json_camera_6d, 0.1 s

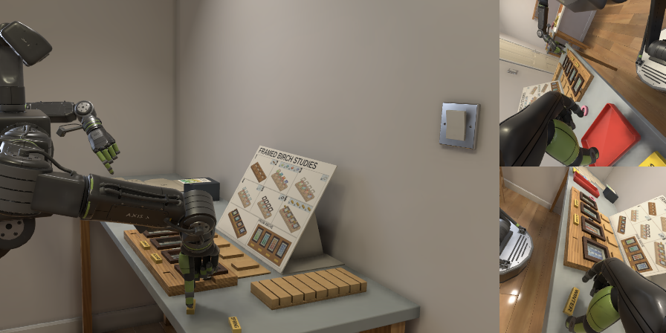R -120 255 1034, -3 98 18, -5 -18 98, 43, tips 15 7 125, 15 86 125, 6 43 74, -10 41 66, -21 39 59. L -473 8 1706, 37 88 30, -36 -16 92, 38, tips 15 -11 125, 15 -82 125, 6 -44 74, -10 -41 66, -21 -39 60. Base. Camera 461, 3 -99 -16
{"right": {"position": [-0.120, 0.255, 1.034], "rotation": [-0.999, -0.017, -0.051, -0.048, -0.179, 0.983], "gripper": 0.043, "thumb": [0.015, 0.007, 0.125], "index": [0.015, 0.086, 0.125], "middle": [0.006, 0.043, 0.074], "ring": [-0.010, 0.041, 0.066], "little": [-0.021, 0.039, 0.059]}, "left": {"position": [-0.473, 0.008, 1.706], "rotation": [-0.858, 0.445, -0.256, -0.358, -0.161, 0.920], "gripper": 0.038, "thumb": [0.015, -0.011, 0.125], "index": [0.015, -0.082, 0.125], "middle": [0.006, -0.044, 0.074], "ring": [-0.010, -0.041, 0.066], "little": [-0.021, -0.039, 0.060]}, "base": [0.000, 0.000, 0.000]}

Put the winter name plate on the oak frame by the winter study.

{"right": {"position": [-0.119, 0.272, 1.036], "rotation": [-0.998, -0.008, -0.059, -0.056, -0.183, 0.981], "gripper": 0.043, "thumb": [0.015, 0.007, 0.125], "index": [0.015, 0.086, 0.125], "middle": [0.006, 0.043, 0.073], "ring": [-0.010, 0.041, 0.066], "little": [-0.021, 0.040, 0.059]}, "left": {"position": [-0.472, 0.008, 1.706], "rotation": [-0.858, 0.445, -0.256, -0.358, -0.160, 0.920], "gripper": 0.038, "thumb": [0.015, -0.011, 0.124], "index": [0.015, -0.083, 0.125], "middle": [0.006, -0.044, 0.075], "ring": [-0.010, -0.041, 0.066], "little": [-0.021, -0.039, 0.060]}, "base": [0.000, 0.000, 0.000]}
